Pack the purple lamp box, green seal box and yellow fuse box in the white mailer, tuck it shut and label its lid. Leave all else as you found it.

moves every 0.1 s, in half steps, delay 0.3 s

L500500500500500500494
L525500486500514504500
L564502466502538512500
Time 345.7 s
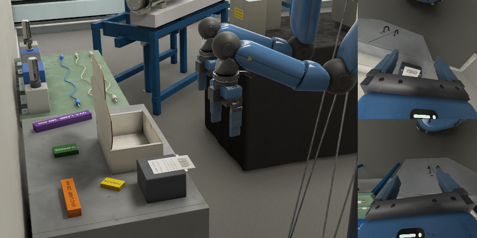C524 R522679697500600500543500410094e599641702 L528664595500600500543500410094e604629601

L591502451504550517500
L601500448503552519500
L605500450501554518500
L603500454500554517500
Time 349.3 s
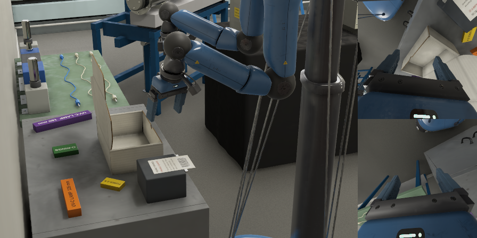C524 R487679760500600500499500400094e559641731 L482664623481596522420499440088e565641623

hold
hold
hold
hold
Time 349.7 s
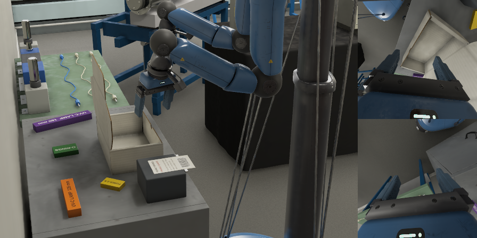C524 R486679765500600500496500400094e557641733 L476664629482596523418499442088e560641625

hold
hold
L493510449498506504500
L488518398496512505500
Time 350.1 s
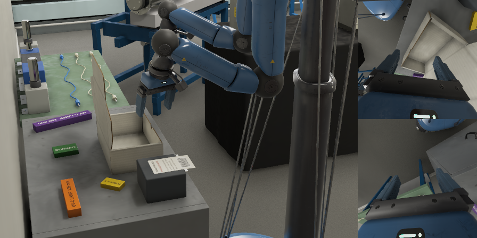C524 R487679764500600500496500400094e557641733 L477664628482596523418498442088e560641625

L491520380495514507500
L492520378495516507500
L487518378495518507500
L477516382495522507500
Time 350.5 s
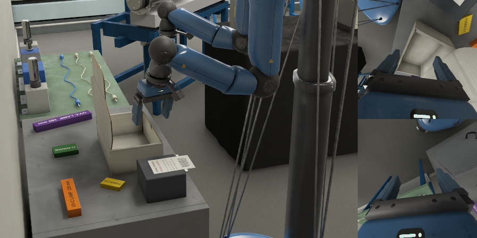C524 R486679765500600500496500400094e557641733 L475667611480595523415494448088e556641625

L456516396497532507500
L436516413501544507500
L425516446506550507500
L426520474509554504500
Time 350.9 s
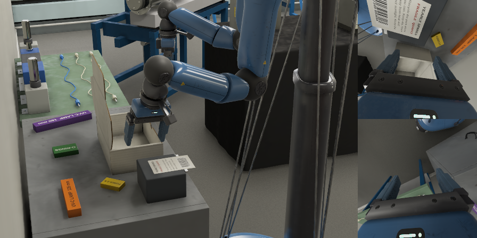C524 R486679765500600500496500400094e557641733 L470671585479595525407489465088e543640616

L440528499510554497500
L458534513509550493500
L476534521507544492500
L489530521505538493500
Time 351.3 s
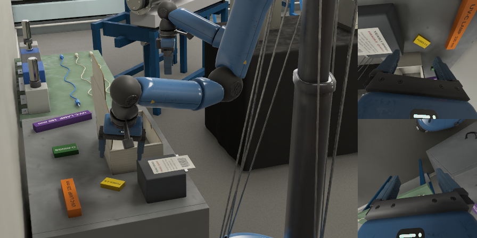C524 R486679765500600500496500400094e557641733 L454676578491592538401488504088e524633602

L495520517504526495500
L498512510503514497500
hold
L500500500500502500500
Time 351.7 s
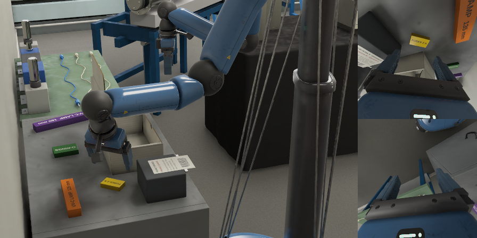C524 R486679765500600500496500400094e557641733 L451683582508590543405493532088e514627599

hold
hold
L503524503505504493500
L505548509510508487500
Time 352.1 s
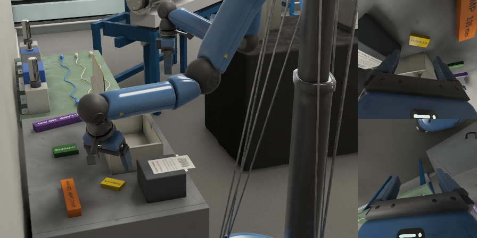C524 R486679765500600500496500400094e557641733 L451684583510589544406493535088e513626599

L505548509508508486500
L504538506506506490468
L504530506
L504522506
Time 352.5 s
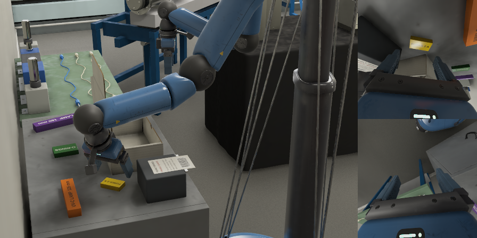C524 R486679765500600500496500400094e557641733 L452692584519586548408499539088e507622596

L503512503
hold
hold
hold
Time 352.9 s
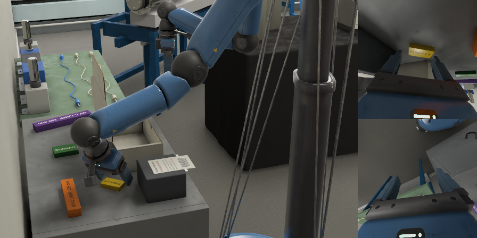C524 R486679765500600500496500400094e557641733 L452697585521585549408500540062e505620595

hold
hold
hold
L499470497499496502500
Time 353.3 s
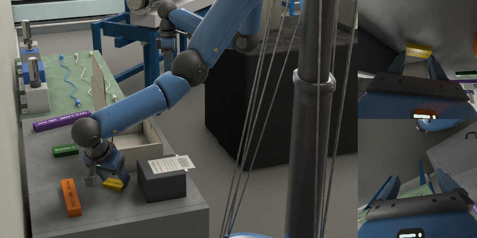C524 R486679765500600500496500400094e557641733 L452697585521585549408500540058e505620595

L499440493498490504500
L499436487496476509500
L502442479495464513500
L513444473496454516500
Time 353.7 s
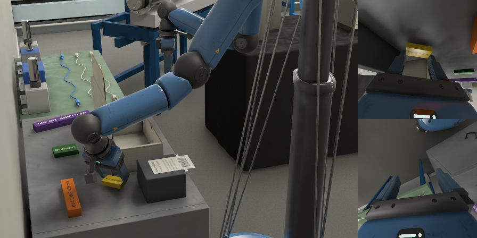C524 R486679765500600500496500400094e557641733 L452690584518586549407499536058e508623596

L524444473495448517500
L542446482495446517500
L557446497497448514500
L564452535501452509500
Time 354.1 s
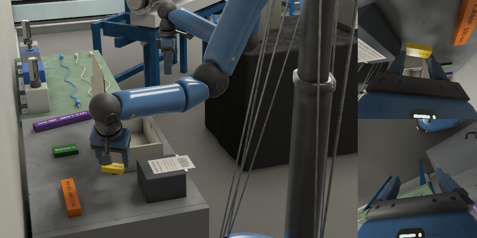C524 R486679765500600500496500400094e557641733 L454678579491588546401488504058e523631600

L561462572507460505500
L547470601511476500500
L529472615512488496500
L512472619513496495500
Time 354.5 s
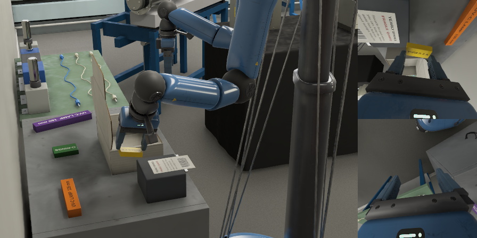C524 R486679765500600500496500400094e557641733 L467667586469587538407480469058e543639614

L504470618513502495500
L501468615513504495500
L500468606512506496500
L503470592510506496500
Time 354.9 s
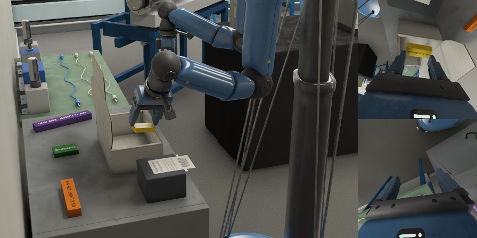C524 R486679765500600500496500400094e557641733 L471661612470585544408486463058e553641623

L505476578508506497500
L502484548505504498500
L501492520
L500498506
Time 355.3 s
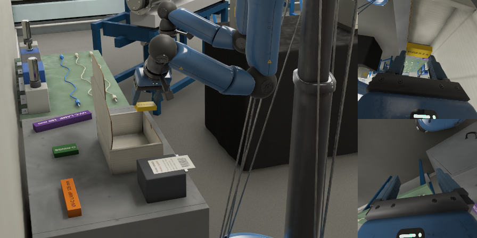C524 R486679765500600500496500400094e557641733 L471655632474582550406491466058e555641625

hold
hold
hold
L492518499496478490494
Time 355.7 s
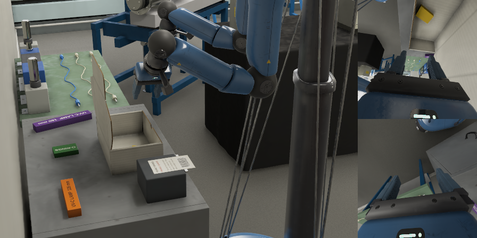C524 R486679765500600500496500400094e557641733 L471654635475582552406492466056e555641625

L484538498491456479500
L482544497489450478500
L483546495489450478500
L485546494489448480500
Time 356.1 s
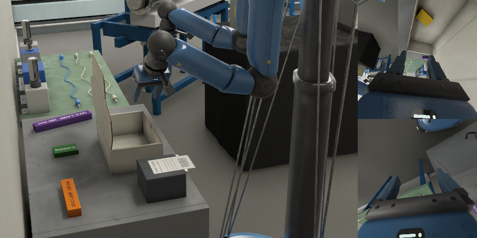C524 R486679765500600500496500400094e557641733 L470658635474586545413498451052e556641625

L485544494489448480500
L485544494490448481500
L487544495490448483500
L493544497487450484500
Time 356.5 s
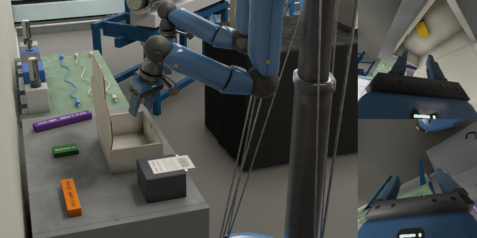C524 R486679765500600500496500400094e557641733 L466668634474593526439505421050e556641625

L502544501488452482500
L507538503491458485500
L512532503492466488500
L512522503495478491500
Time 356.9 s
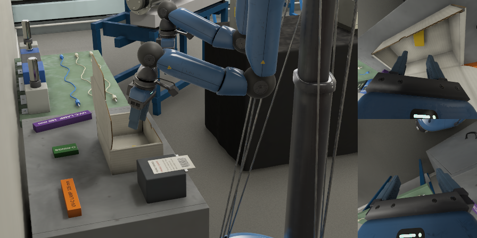C524 R486679765500600500496500400094e557641733 L464679633480598509474503403050e553641625

L506510502498488495500
hold
L500500500
hold
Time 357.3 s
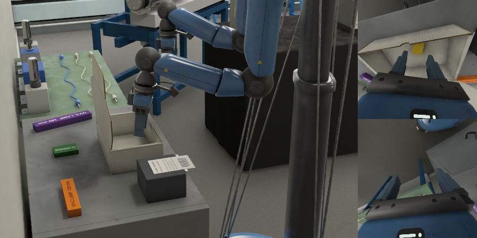C524 R486679765500600500496500400094e557641733 L466684634486599501493500400050e553641625

hold
L498524499
L496548500
L496550500
L496542500
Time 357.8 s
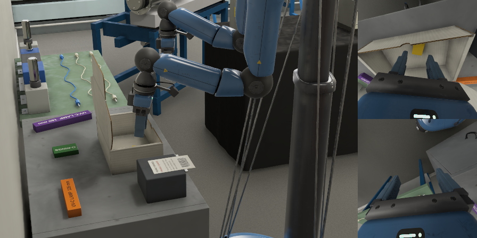C524 R486679765500600500496500400094e557641733 L466686634486599501493500400050e553641625

L498532499
L500524500
L500514500
hold
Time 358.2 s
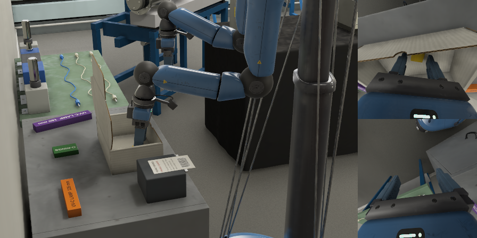C524 R486679765500600500496500400094e557641733 L465696634486599501493500400050e553641625

hold
L500498500500500500482
hold
hold
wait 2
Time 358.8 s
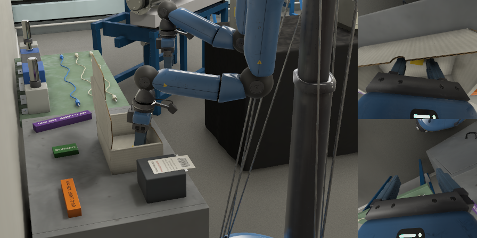C524 R486679765500600500496500400094e557641733 L465698634486599501493500400050e553641625

hold
hold
hold
L500500500500500500511
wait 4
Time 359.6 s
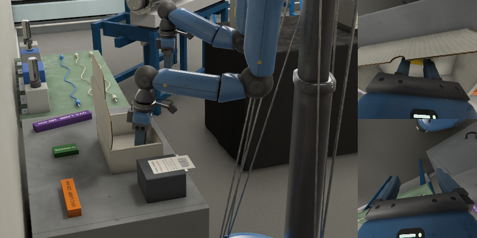C524 R486679765500600500496500400094e557641733 L465698634486599501493500400035e553641625

hold
L500500500
L500504500
L500508500
L501508498
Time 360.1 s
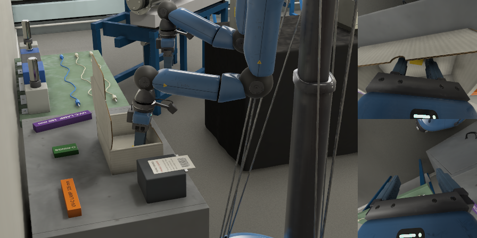C524 R486679765500600500496500400094e557641733 L465698634486599501493500400046e553641625

L501504498
L500502500
L500500500500500500487
hold
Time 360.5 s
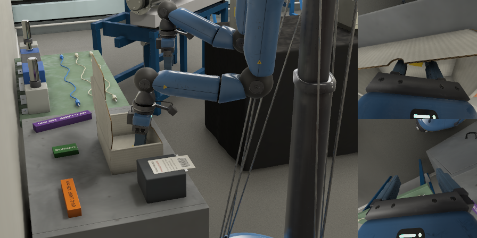C524 R486679765500600500496500400094e557641733 L465699633486599501493500400046e553641625

hold
hold
hold
hold
hold
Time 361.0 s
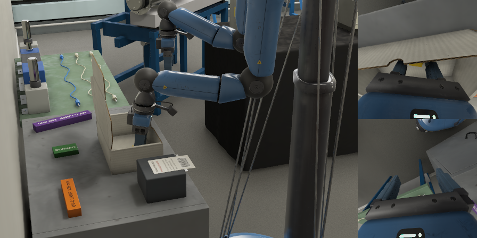C524 R486679765500600500496500400094e557641733 L465699633486599501493500400036e553641625

hold
L499482497500498500500
L494468493500492500500
L480472479500482500500
L469484464500472500500
L462494454500464500500
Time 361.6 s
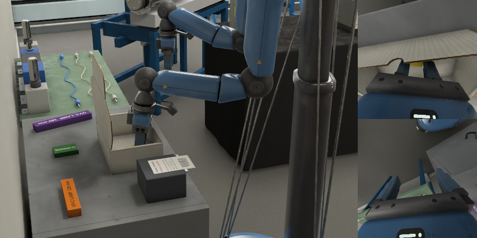C524 R486679765500600500496500400094e557641733 L465697633486599501494500400035e552641625

L459500453500462500500
L465506460500468500500
L476512469498476499500
L488522482497486501500
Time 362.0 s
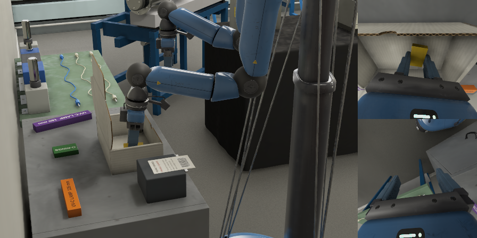C524 R486679765500600500496500400094e557641733 L458694625486599498517501402035e544640625

L497526497499496502510
L502516501
L502504501
L500500500
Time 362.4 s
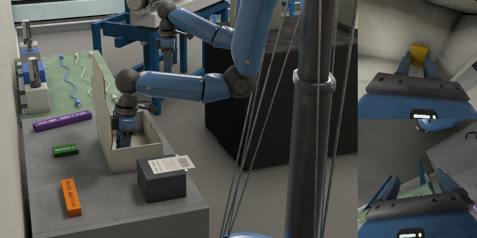C524 R486679765500600500496500400094e557641733 L453698619487599495532500405035e541640624

hold
hold
L500458500
L500414500
L502402501
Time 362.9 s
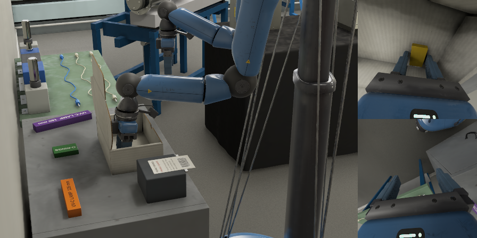C524 R486679765500600500496500400094e557641733 L453699619487599496532500405045e541640624

L506410500
L529436499
L551466497
L557486497
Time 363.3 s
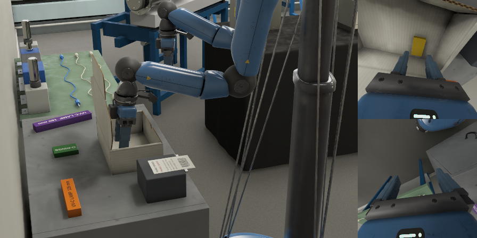C524 R486679765500600500496500400094e557641733 L453682619486599496532500405045e540639624

L548494498
L529498499
hold
hold
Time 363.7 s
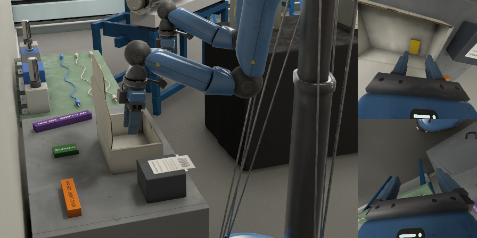C524 R486679765500600500496500400094e557641733 L463675619486599496532500405045e549641624

hold
hold
hold
B500499503
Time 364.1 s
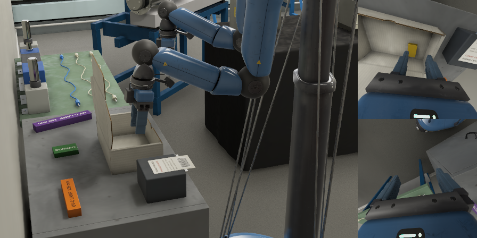C524 R486679765500600500496500400094e557641733 L466675619487599496532500405045e550641624

B501497511
B502495524
B503492536
B504489547
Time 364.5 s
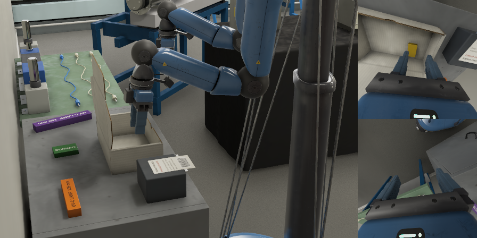C524 R486679764500600500496500400094e556641734 L466675618487599496533500406045e550641624

L500500500 B505486555
B505485563
B506484569
B506483573
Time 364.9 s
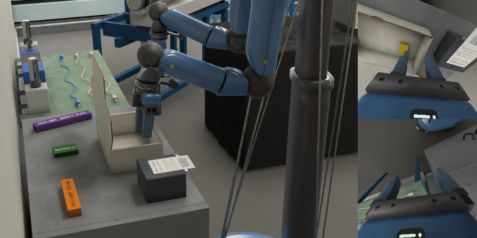C524 R474679756500600500509500400094e547641735 L473675609487599494544500410045e556641626

B507483574
B507483574
B506484571
B505485565
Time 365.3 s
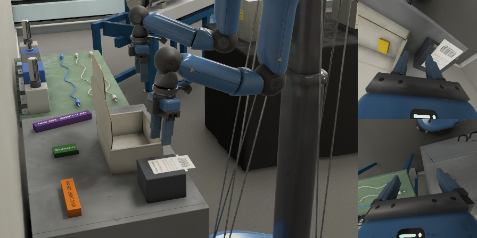C524 R457679740500600500530500405094e532641734 L487675596489599491562500422045e566641630

B505486559
B505488551
B503491540
B502493529
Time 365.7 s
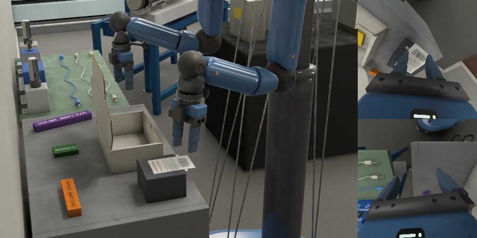C524 R443679720500600500550500413094e518641731 L504675585491599489578500437045e573641636

B501496517
hold
hold
hold
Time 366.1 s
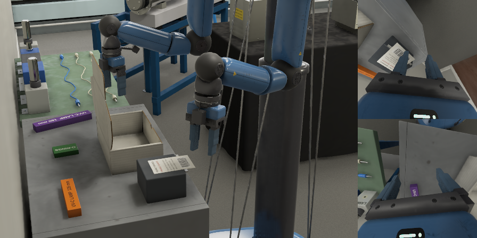C524 R438679708500600500559500420094e512641728 L514675582492599488584500446045e576641639

hold
hold
R449510481495502507468
R399518461490504515500
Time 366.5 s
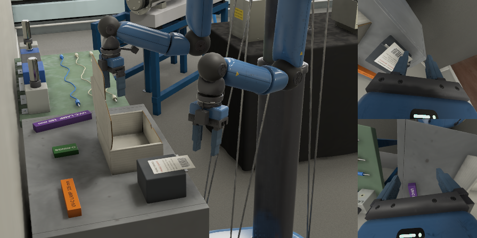C524 R438679708500600500560500420094e513641728 L514675581492599488585500447045e576641639

R383520452489504517500
R383518452488504519500
R391516455488504519500
R404514461489504517500
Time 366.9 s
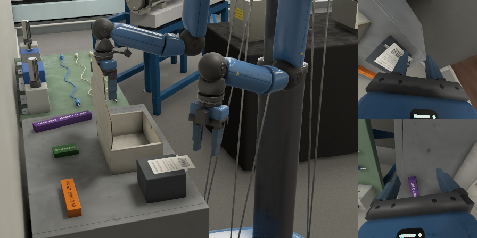C524 R424682702493600495558500419094e501640725 L514675581492599488585500447045e576641639

R419510467490504513500
R434506475491504511500
R462504487
hold
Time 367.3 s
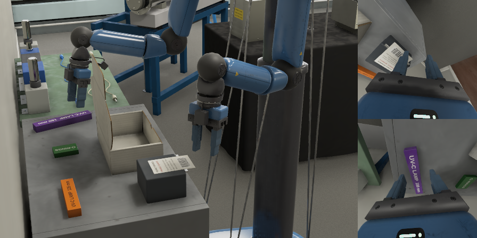C524 R401685693481597487556500417062e488636721 L514675581492599488585500447045e576641639

hold
hold
R500498500
R498504499
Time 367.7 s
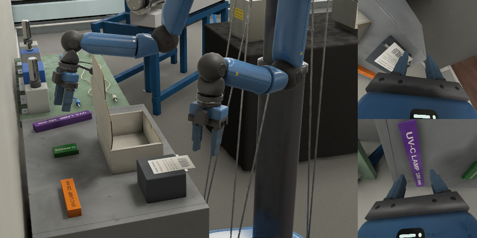C524 R394686690477596485555500416062e485635720 L514675581492599488585500447045e576641639

R496526498
R493546497500502500500
R493548497
R494540500500502500468
